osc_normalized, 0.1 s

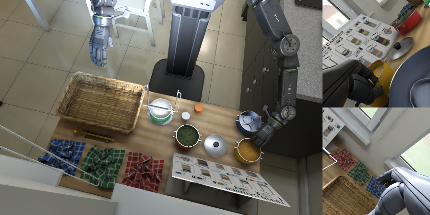R 500 -271 397, 0 0 -100, 100 0 0, 81, tips 13 -10 103, 18 89 104, 3 90 105, -11 90 102, -24 88 86. L 571 437 45, 31 -13 -94, -76 56 -33, 0, tips 14 -36 103, 17 -46 105, 2 -43 104, -10 -46 101, -23 -51 91. Base. Camera 976 17 1069, -42 -5 -91, -22 97 4

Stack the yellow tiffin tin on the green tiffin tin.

[0.000, 0.000, 0.000, 0.000, 0.000, 0.000, -1.00, 0.000, 0.000, 0.000, 0.000, 0.000, 0.000, 0.000, 0.000, 0.000, 0.000, 0.000, 0.000, 0.000, 0.000, 0.000, 0.000, 0.000, 0.000, 0.000, 0.000, 0.000, 1.00, -0.004, 0.005, 0.011, 0.001, 0.007, -0.005, 0.000, 0.000, 0.000, 0.000, 0.000, 0.000, 0.000, 0.000, 0.000, 0.000, 0.000, 0.000]
